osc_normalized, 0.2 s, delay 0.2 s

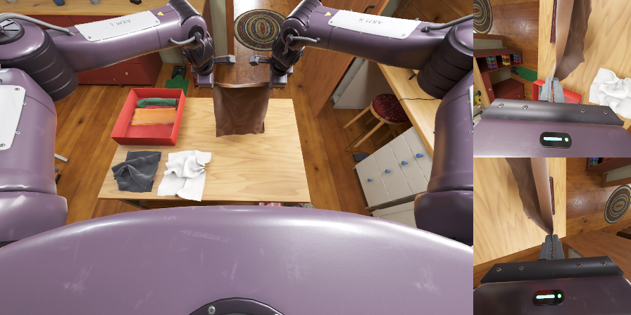R 664 -139 385, 47 0 -88, 88 0 47, 2. L 664 103 386, 48 0 -88, -88 0 -48, 3. Base. Head 0 63. Camera 97 0 838, 46 0 -89, 0 -100 0

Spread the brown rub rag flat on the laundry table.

[0.038, -0.008, -0.040, 0.002, -0.025, -0.001, 0.94, 0.039, 0.009, -0.036, 0.004, -0.012, 0.000, 0.94, 0.000, 0.000, 0.000, 0.000, 0.000]
